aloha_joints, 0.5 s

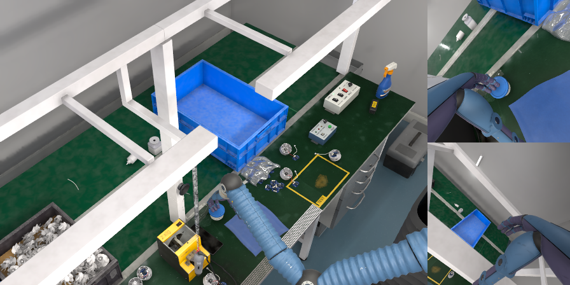R joints 154 -1 -111 27 -59 104 -154, 634 -11 1823, 0 0 -100, 100 0 0, 116, tips 15 -27 139, 23 111 142, 6 111 142, -11 111 137. L joints 47 41 -29 80 47 -90 15, 807 469 834, -34 0 -94, -94 -1 34, 116, tips 15 29 138, 23 -111 142, 6 -111 142, -10 -112 137. Torso joints 380. Camera 85 1394 2543, 45 -51 -73, -75 -66 0
[0.813, 0.714, -0.512, 1.398, 0.817, -1.579, 0.260, 1.00, 0.015, 0.029, 0.138, 0.023, -0.111, 0.142, 0.006, -0.111, 0.142, -0.010, -0.112, 0.137, 2.694, -0.012, -1.945, 0.466, -1.038, 1.810, -2.683, 1.00, 0.015, -0.027, 0.139, 0.023, 0.111, 0.142, 0.006, 0.111, 0.142, -0.011, 0.111, 0.137, 0.380]

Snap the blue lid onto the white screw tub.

[0.800, 0.712, -0.513, 1.392, 0.813, -1.562, 0.257, 1.00, 0.015, 0.029, 0.138, 0.023, -0.111, 0.142, 0.006, -0.110, 0.142, -0.010, -0.111, 0.137, 2.693, -0.014, -1.945, 0.461, -1.038, 1.811, -2.685, 1.00, 0.015, -0.027, 0.139, 0.023, 0.111, 0.142, 0.006, 0.111, 0.142, -0.011, 0.111, 0.137, 0.380]
